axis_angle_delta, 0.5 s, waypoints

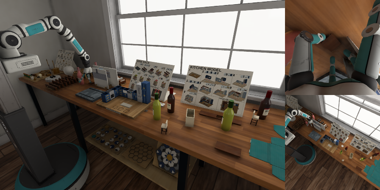R 653 66 42, 5 -1 -100, -16 -99 0, 72, tips 0 -44 147, 113 -37 129, 26 35 147, -26 36 147, -111 -36 131. Base. Camera -284 -1329 614, 71 54 -45, 58 -81 -6

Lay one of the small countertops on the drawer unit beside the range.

position: 0.0 0.0 -2.6; rotation: 0.50 -0.80 -0.33 0.5; gripper: 3.8; thumb: 0.0 1.2 0.0; index: -0.1 0.1 0.1; middle: -1.0 -1.2 0.0; ring: 0.7 -1.1 0.0; little: -0.1 -0.1 -0.1
base: 0.0 0.0 0.0
